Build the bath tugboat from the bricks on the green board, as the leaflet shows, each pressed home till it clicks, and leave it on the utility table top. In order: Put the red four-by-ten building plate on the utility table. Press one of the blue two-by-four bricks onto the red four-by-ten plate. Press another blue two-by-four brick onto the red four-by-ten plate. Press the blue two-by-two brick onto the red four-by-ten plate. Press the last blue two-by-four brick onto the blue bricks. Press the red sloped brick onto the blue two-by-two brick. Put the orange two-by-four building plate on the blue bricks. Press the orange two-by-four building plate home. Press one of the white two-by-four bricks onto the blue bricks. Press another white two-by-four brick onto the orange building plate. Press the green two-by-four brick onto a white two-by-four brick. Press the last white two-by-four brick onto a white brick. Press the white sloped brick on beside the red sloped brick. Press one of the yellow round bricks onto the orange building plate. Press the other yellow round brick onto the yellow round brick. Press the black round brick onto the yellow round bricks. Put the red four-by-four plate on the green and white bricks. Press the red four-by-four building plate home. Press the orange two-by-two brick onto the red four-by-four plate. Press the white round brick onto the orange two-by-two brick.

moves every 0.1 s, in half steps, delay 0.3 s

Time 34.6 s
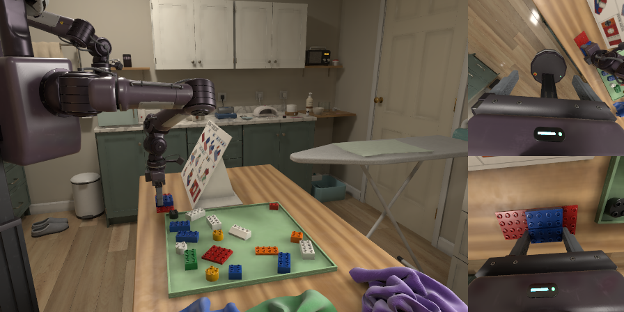C516 R429625522501600501527500404063e474523474 L378539548500600500587500450110e300450535

hold
hold
R499510498498500501510
R499502498
R499500498
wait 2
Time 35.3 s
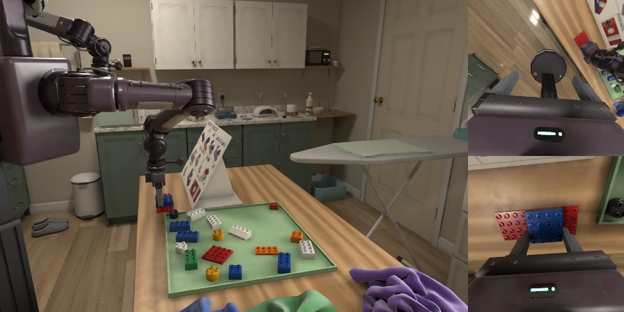C516 R429625522500600500527500404063e474524474 L378539549500600500587500450110e301451535

R497494497
R497476497
R500458496500498500500
R511458476502486499500
R526468448500472500500
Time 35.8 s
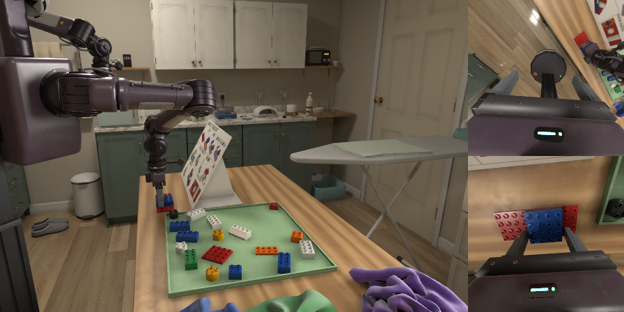C516 R429625522500600500527500404073e474523474 L378539549500600500587500450110e300450534

R535482433500464500500e519480427
R537494428500462500500
R537500428500462500500
R537500428500464500500
R537498428499464498500
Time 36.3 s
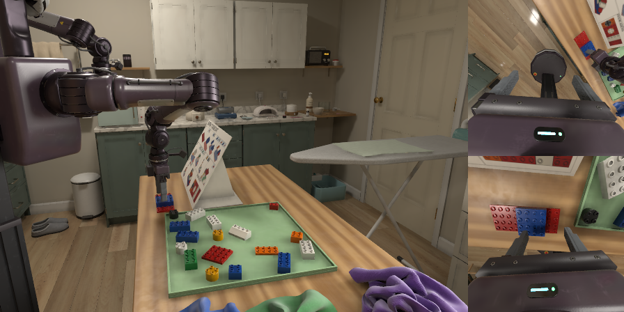C516 R435617511500600500548500412073e479518457 L378539549500600500587500450110e300451534

R537498428499464498500
R535498429500462500500
R534500427498462501500
R537500428499464498500
R537498428499462498500
